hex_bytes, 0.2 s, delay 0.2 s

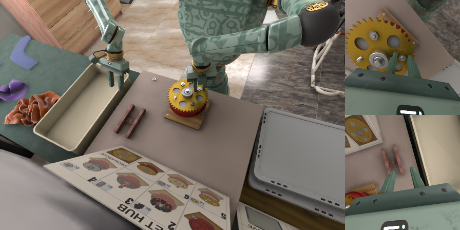R -296 568 476, -22 89 -39, -87 0 49, 40. L 64 609 470, 0 100 -1, 100 0 5, 26. Base. Camera 755, -8 87 49, 100 9 0

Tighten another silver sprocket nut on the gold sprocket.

800800800800800800A227FE7FC7FC80280A2B5C3C800800800
